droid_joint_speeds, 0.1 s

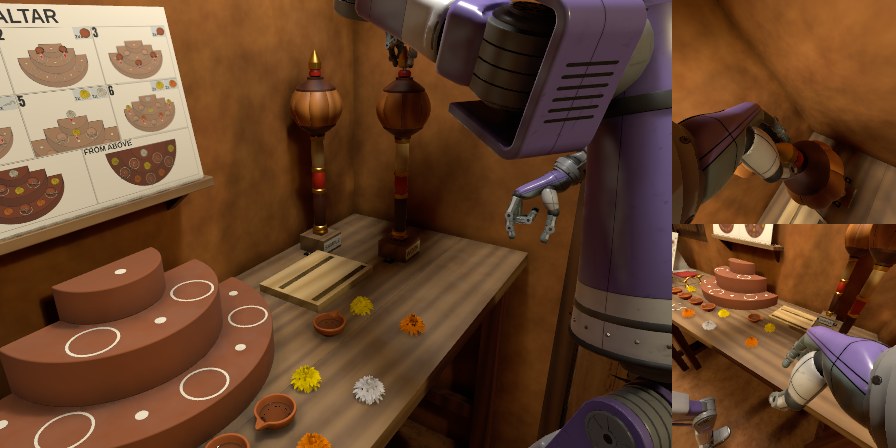R joints 37 64 -52 129 70 -44 11, 286 -94 167, -30 29 -91, 69 72 0, 28, tips 15 17 124, 15 77 126, 6 43 75, -10 40 66. L joints 125 15 -90 70 73 -81 59, 617 18 488, 0 0 -100, -100 -6 0, 31, tips 16 -24 124, 24 -71 125, 6 -70 125, -10 -43 56. Torso joints 495. Base. Camera -428 598 562, 87 -34 -37, -37 -93 -2

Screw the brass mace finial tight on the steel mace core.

[-0.01, 0.00, -0.01, -0.01, 0.00, 0.01, -0.01, 0.71, 0.000, 0.000, 0.000, 0.000, 0.000, 0.000, 0.000, 0.000, 0.000, 0.000, 0.000, 0.000, 0.06, -0.78, -0.24, -1.00, -0.07, -0.93, 1.34, 0.68, 0.000, 0.000, 0.000, 0.000, 0.000, 0.000, 0.000, 0.000, 0.000, 0.000, 0.008, 0.019, 0.003, 0.000, 0.000, 0.00]
